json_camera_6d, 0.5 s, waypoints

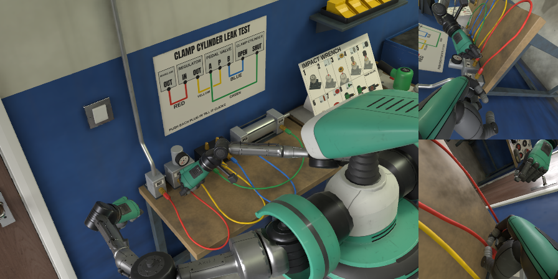R -71 186 1554, -19 52 83, -80 40 -44, 0, tips 18 39 107, 19 54 109, 7 45 62, -10 44 56, -22 42 51. L -263 267 1389, -26 49 83, -74 45 -49, 8, tips 18 -30 106, 18 -63 107, 6 -43 74, -10 -40 66, -21 -39 59. Base. Camera 1139, -6 -78 -62
{"right": {"position": [-0.071, 0.186, 1.554], "rotation": [0.563, 0.752, -0.343, -0.804, 0.403, -0.438], "gripper": 0.000, "thumb": [0.018, 0.039, 0.107], "index": [0.019, 0.054, 0.109], "middle": [0.007, 0.045, 0.062], "ring": [-0.010, 0.044, 0.056], "little": [-0.022, 0.042, 0.051]}, "left": {"position": [-0.263, 0.267, 1.389], "rotation": [0.619, 0.745, -0.248, -0.743, 0.452, -0.494], "gripper": 0.008, "thumb": [0.018, -0.030, 0.106], "index": [0.018, -0.063, 0.107], "middle": [0.006, -0.043, 0.074], "ring": [-0.010, -0.040, 0.066], "little": [-0.021, -0.039, 0.059]}, "base": [0.000, 0.000, 0.000]}

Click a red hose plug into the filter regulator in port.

{"right": {"position": [-0.077, 0.176, 1.567], "rotation": [0.561, 0.754, -0.342, -0.805, 0.402, -0.435], "gripper": 0.000, "thumb": [0.022, 0.065, 0.088], "index": [0.025, 0.030, 0.089], "middle": [0.007, 0.045, 0.062], "ring": [-0.010, 0.044, 0.055], "little": [-0.022, 0.042, 0.050]}, "left": {"position": [-0.264, 0.267, 1.390], "rotation": [0.619, 0.745, -0.249, -0.743, 0.452, -0.494], "gripper": 0.008, "thumb": [0.018, -0.030, 0.106], "index": [0.017, -0.063, 0.107], "middle": [0.006, -0.044, 0.074], "ring": [-0.010, -0.040, 0.066], "little": [-0.022, -0.039, 0.059]}, "base": [0.000, 0.000, 0.000]}
